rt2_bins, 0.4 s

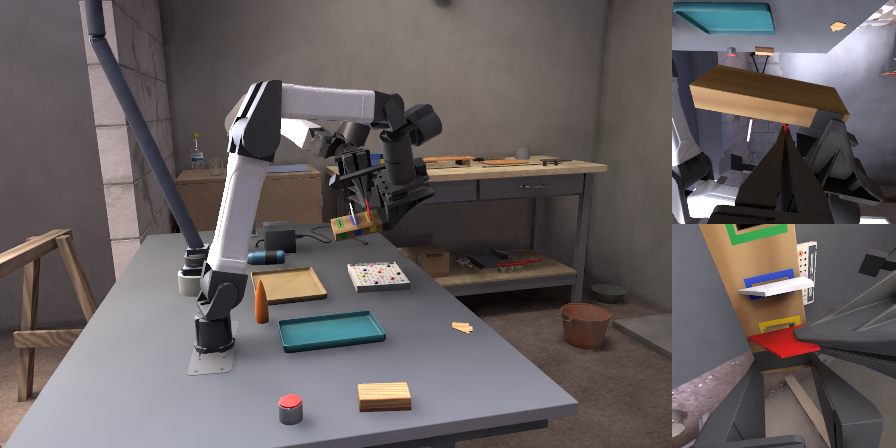R 417 -104 173, 26 45 -85, -9 89 44, 50. L 372 -90 196, 4 -96 -27, 99 -1 17, 1. Camera 176 -1145 404, 12 97 -23, 99 -13 -3

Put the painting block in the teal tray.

0 129 128 128 128 127 128 121 129 129 128 128 128 128 255
